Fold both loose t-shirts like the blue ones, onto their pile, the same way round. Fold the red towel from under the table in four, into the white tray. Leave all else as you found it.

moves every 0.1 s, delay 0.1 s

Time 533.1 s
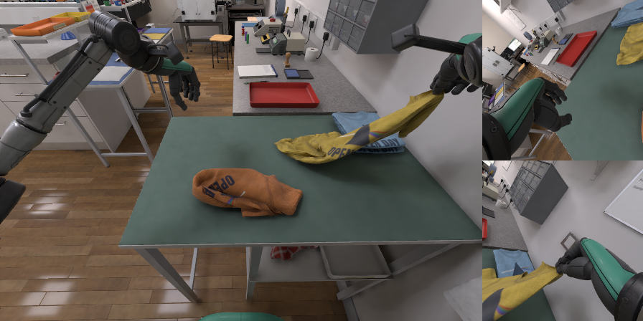C546 R602539342534584542554446564000t514544625i522552626m501550627r488547622l472549610e608576264 L467565374505599509456511411030t515475624i522430625m504430625r487430622l473428609e408556287 E500542

R527489472502505498500
R531497471500506500500
R532500470500507500500
R524500476500506500500
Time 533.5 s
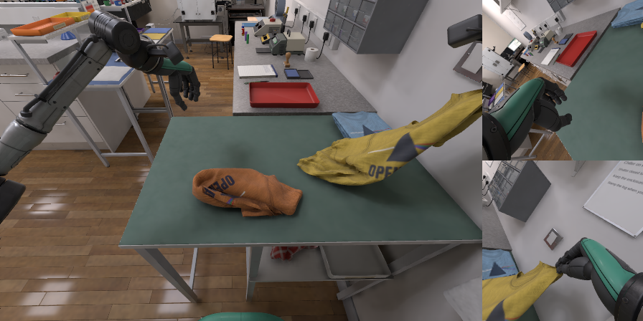C546 R614535330540582541557442558000t514544625i522552626m501550627r488547622l472549610e612576256 L467565374505599509456511411030t515475624i521430625m504430625r487430622l473428609e408556287 E500542

R511500489
L499500500
R499500501499501499500
hold
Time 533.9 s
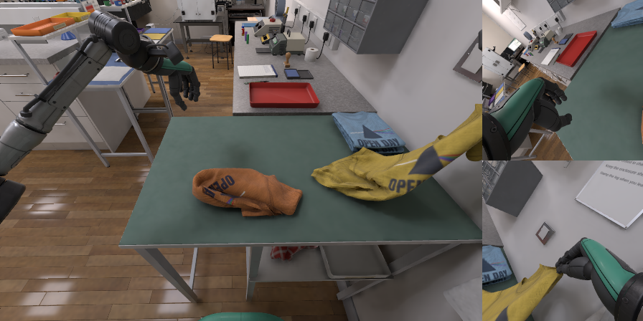C546 R619535325542582540560443556000t514544625i522552626m501550627r488547622l472549610e613578252 L467565374505599509456511411030t515475624i522430625m504430625r487430622l473428609e408556287 E500542

hold
hold
hold
hold
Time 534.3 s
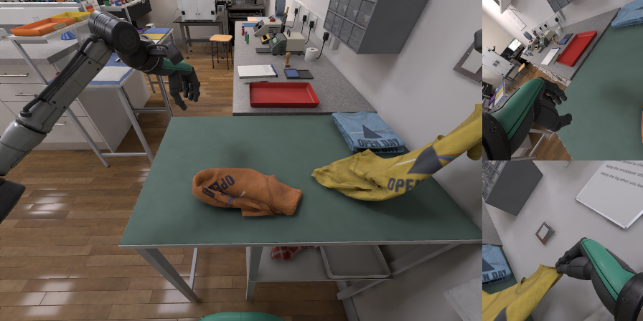C546 R619535326542582539560442556000t514544625i522552626m501550627r488547622l472549610e613578252 L467565374505599509456511411030t515475624i521430625m504430625r487430622l473428609e408556287 E500542

hold
hold
hold
hold
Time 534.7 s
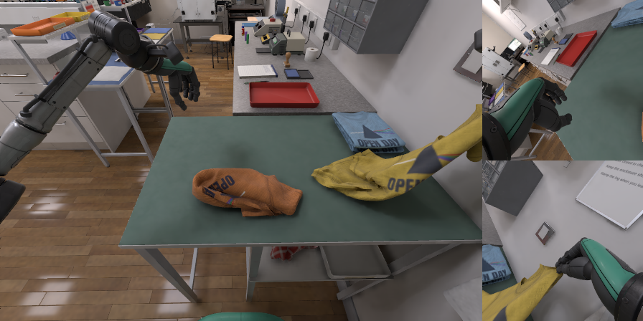C546 R619535326542582539560442556000t514544625i522552626m501550627r488547622l472549610e613578252 L467565374505599509456511411030t515475624i521430625m504430625r487430622l473428609e408556287 E500542

R500498499 L500498500
R500493499e496498503 L500493499e503497500
R500487499501500500500e491494504 L500486499e505492499
R500481499e490488504 L500480499e506485498
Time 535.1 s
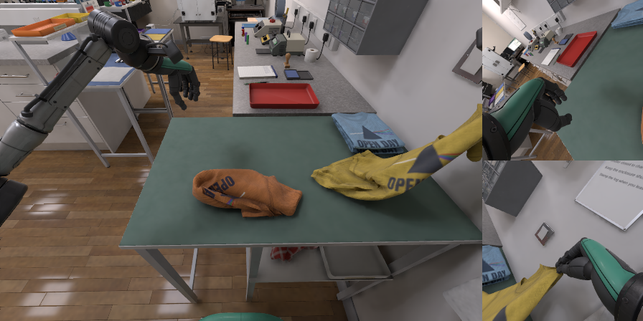C546 R619534326542582539560442556000t514544625i522552626m501550627r488547622l472549610e612579253 L467564374505599509456511411030t515475624i521430625m504430625r487430622l473428609e409558287 E500542

R500477499e490484506 L500477499e506482498
R500474499e491481508 L500474499e506480499
R499477500e493482505 L500478500e505481498
R500480501e493483502 L500481501e504482498
